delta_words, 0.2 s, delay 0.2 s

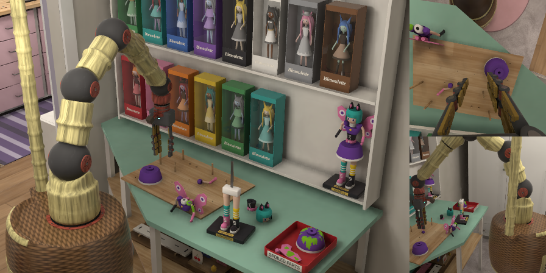R -169 1121 2186, 1 100 -1, -87 1 49, 46. Base. Camera 2064, 0 44 90, 100 1 0

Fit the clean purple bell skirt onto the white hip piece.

R left 61 down 13 away 34 tipaway 0
